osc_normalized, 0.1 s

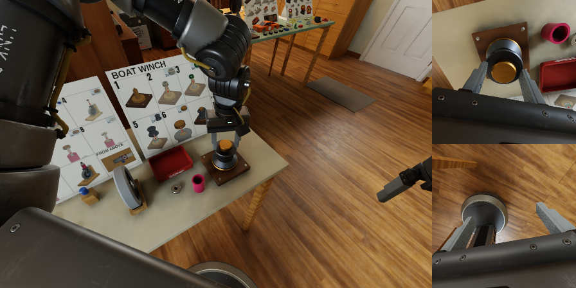R 392 -324 939, 0 0 -100, 0 -100 0, 110. L 475 107 891, 0 0 -100, -43 90 0, 58. Base. Head 18 48. Camera 125 24 1287, 64 21 -74, 31 -95 0

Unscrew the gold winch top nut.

[0.000, 0.000, 0.000, 0.000, 0.000, 0.000, -1.00, 0.001, 0.000, -0.003, 0.000, 0.000, 0.000, 0.68, 0.000, 0.000, 0.000, 0.000, 0.000]
